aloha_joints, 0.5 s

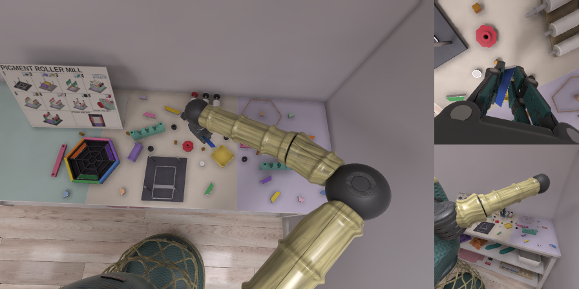R joints 107 36 59 108 -88 -68 15, 724 -126 131, 8 -6 -99, 80 -59 10, 18. Torso joints 691. Base. Camera 367 -207 1000, 36 2 -93, 19 -98 5
[1.873, 0.625, 1.024, 1.879, -1.540, -1.183, 0.264, 0.16, 0.691, 0.000, 0.000, 0.000]

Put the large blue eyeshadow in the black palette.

[1.887, 0.414, 1.063, 1.920, -1.519, -1.244, 0.846, 0.07, 0.692, 0.000, 0.000, 0.000]
